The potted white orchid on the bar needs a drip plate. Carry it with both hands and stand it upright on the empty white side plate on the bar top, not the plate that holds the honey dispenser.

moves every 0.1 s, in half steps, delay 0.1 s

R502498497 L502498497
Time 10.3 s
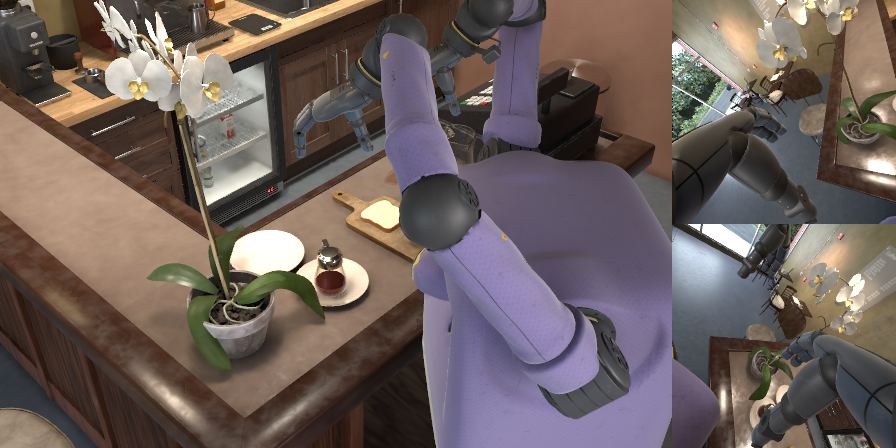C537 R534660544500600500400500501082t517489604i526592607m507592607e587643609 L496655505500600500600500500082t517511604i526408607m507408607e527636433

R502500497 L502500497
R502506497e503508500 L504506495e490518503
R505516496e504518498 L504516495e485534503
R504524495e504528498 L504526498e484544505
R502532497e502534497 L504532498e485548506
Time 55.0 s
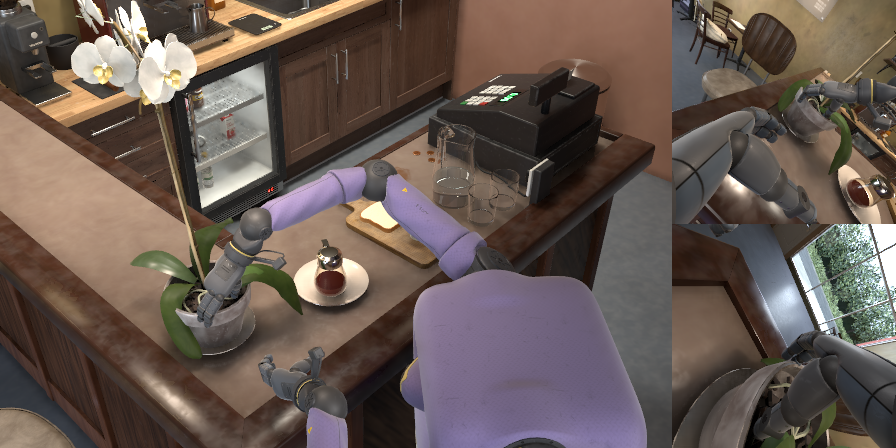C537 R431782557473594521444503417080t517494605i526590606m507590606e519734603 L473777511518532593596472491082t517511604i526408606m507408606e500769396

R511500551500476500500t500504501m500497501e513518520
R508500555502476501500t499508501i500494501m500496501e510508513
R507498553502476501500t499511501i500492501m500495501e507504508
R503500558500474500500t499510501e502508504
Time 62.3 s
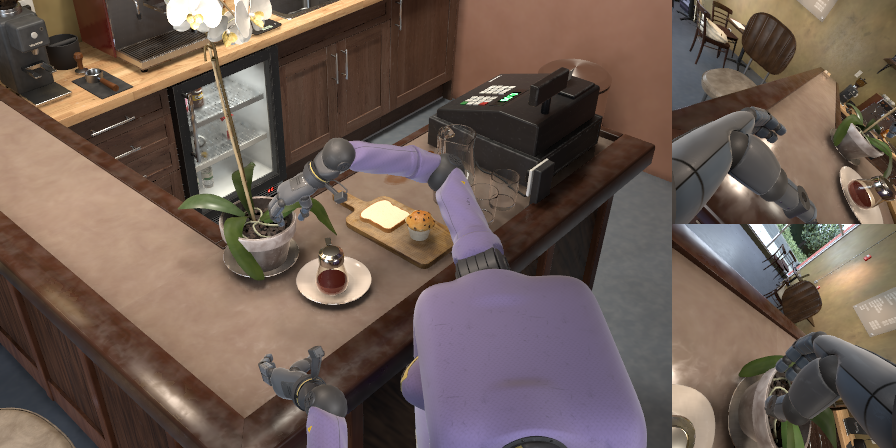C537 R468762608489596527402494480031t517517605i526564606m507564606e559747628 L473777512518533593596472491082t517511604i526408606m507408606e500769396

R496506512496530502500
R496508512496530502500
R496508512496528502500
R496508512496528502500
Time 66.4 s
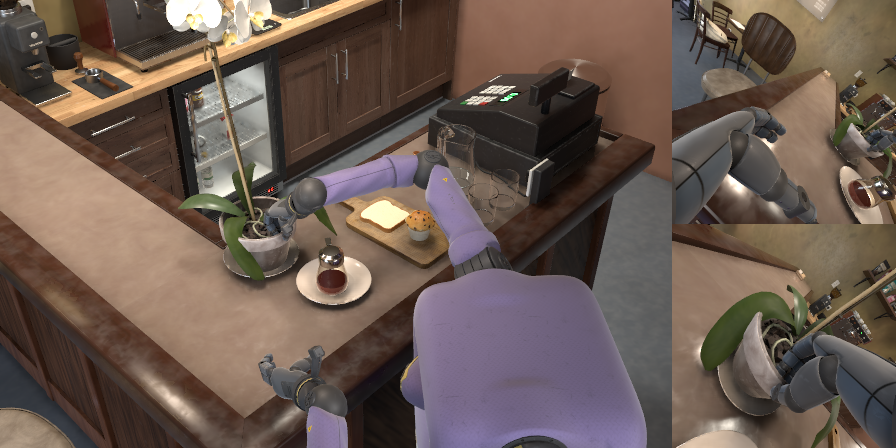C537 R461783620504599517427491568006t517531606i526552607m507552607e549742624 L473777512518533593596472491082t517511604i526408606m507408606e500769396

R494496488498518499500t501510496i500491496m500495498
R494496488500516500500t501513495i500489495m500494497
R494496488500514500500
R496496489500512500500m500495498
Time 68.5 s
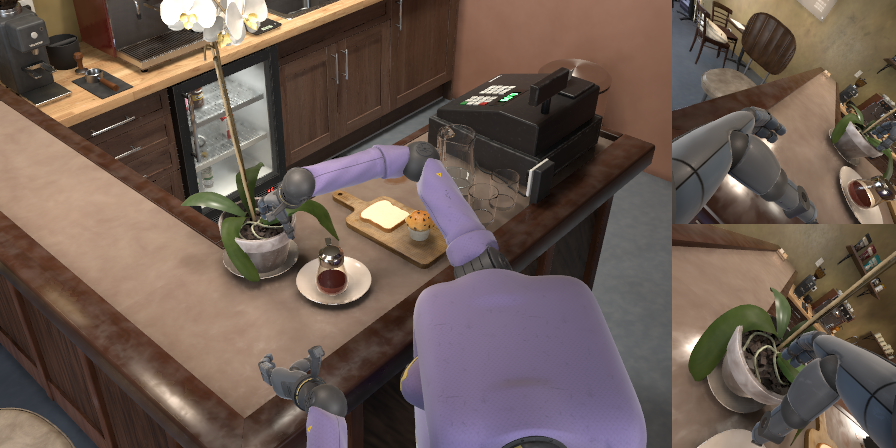C537 R461771617507599515442492581082t517490604i526591607m507591607e544733619 L473777512518533593596472491082t517511604i526408606m507408606e500769396

R555446454
R561452451
R561456451e525470494
R550464458e524462488
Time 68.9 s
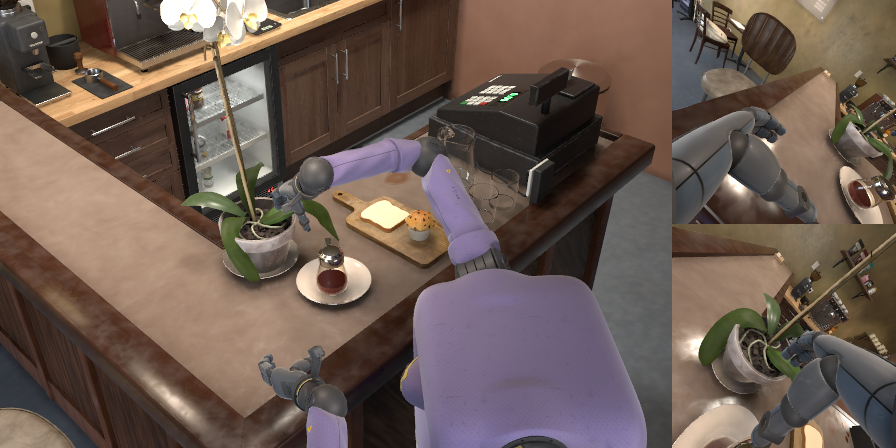C537 R471760608507599516441491581082t517489604i526592606m507592606e548730620 L473777512518533593596472491082t517511604i526408606m507408606e500769396

R537472468e520466487
R524482478e513476490
R517488485e507482491
R511492493
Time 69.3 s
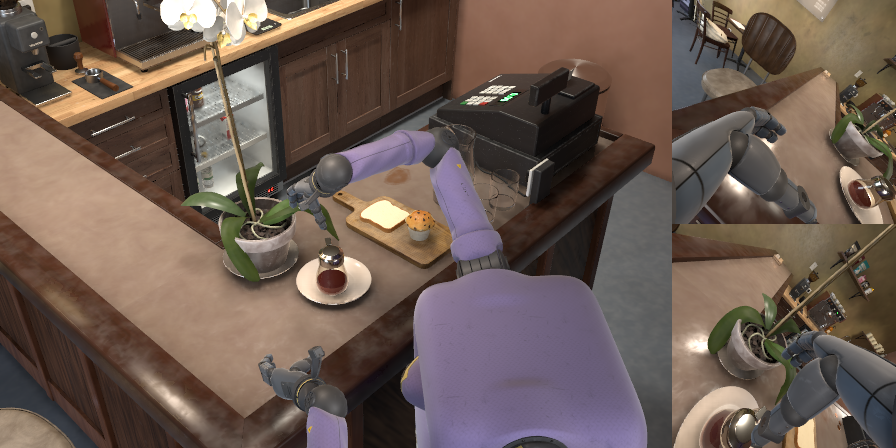C537 R479754601507599515442491581082t517489604i526592606m507592606e553724618 L473777511518533593596472491082t517511604i526408606m507408606e500769396

R505496496
hold
hold
hold
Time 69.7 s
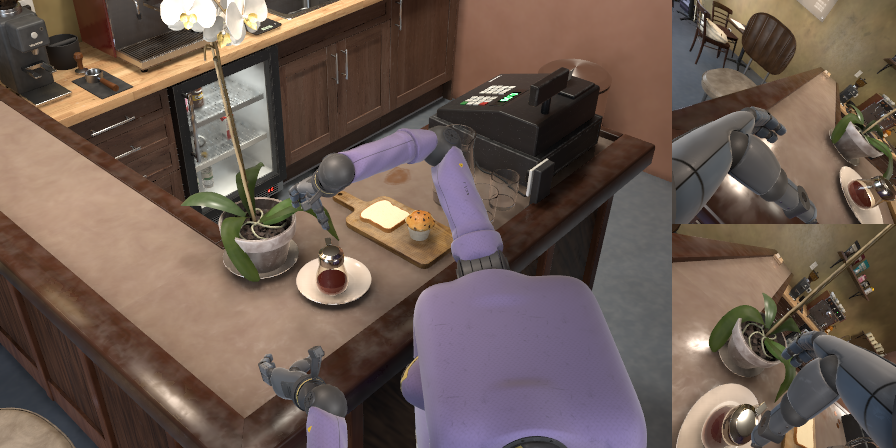C537 R480753600507599515442492581082t517489604i526592606m507592606e554723617 L473777512518533593596472491082t517511604i526408606m507408606e500769396

hold
hold
hold
hold
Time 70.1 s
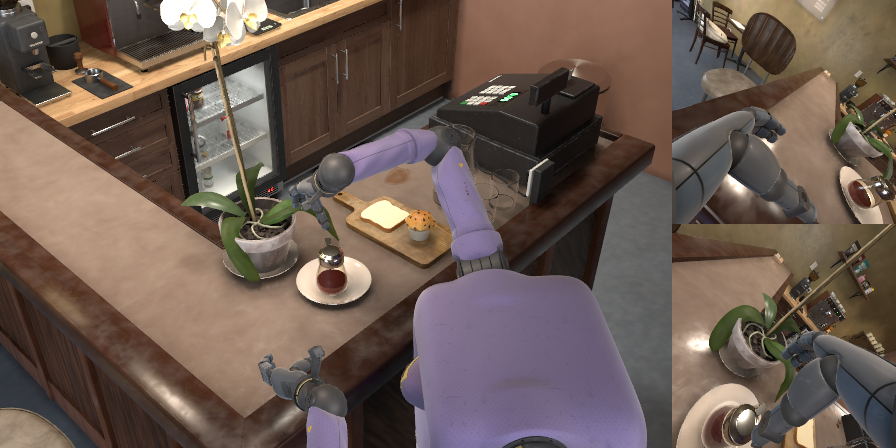C537 R480753600507599515442492581082t517489604i526592606m507592606e554723617 L473777512518533593596472491082t517511604i526408606m507408606e500769396

hold
hold
hold
hold
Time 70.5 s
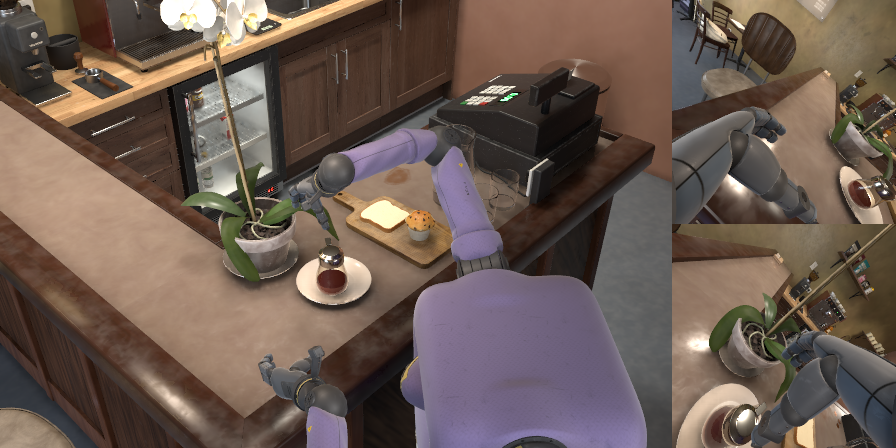C537 R480753600507599515442492581082t517489604i526592606m507592606e554723617 L473777512518533593596472491082t517511604i526408606m507408606e500769396

done
